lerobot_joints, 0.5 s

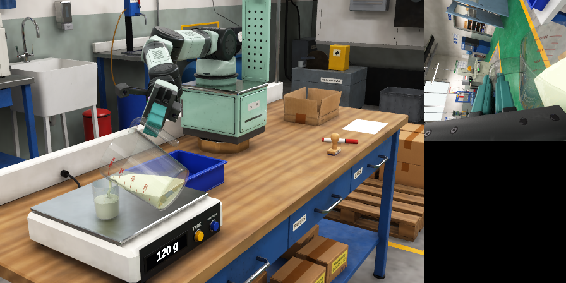R joints -5 83 68 45 30 -14 149, 787 366 313, 82 54 -22, 6 -45 -89, 9. Camera 1499 1015 574, -78 -55 -29, -58 82 -1
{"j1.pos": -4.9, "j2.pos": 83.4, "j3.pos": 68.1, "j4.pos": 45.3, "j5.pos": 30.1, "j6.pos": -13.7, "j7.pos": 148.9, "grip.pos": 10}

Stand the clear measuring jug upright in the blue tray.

{"j1.pos": -9.3, "j2.pos": 81.4, "j3.pos": 58.8, "j4.pos": 41.8, "j5.pos": 39.1, "j6.pos": -12.8, "j7.pos": 144.3, "grip.pos": 0}
